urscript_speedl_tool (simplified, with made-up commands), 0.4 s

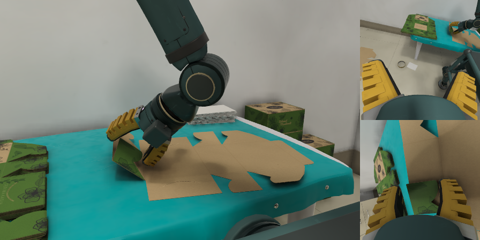R -92 203 532, -67 68 31, 74 66 13, 59. L -140 32 -147, -34 39 85, 92 -5 39, 87. Camera 604, 0 28 96, 100 1 0

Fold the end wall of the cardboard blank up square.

right: speedl(in_tool([-0.001, -0.002, 0.004, -0.01, -0.01, 0.00]), a=5)
right: rq_move(71)
left: speedl(in_tool([0.000, 0.000, 0.000, 0.00, 0.00, 0.00]), a=5)
left: rq_move(1)
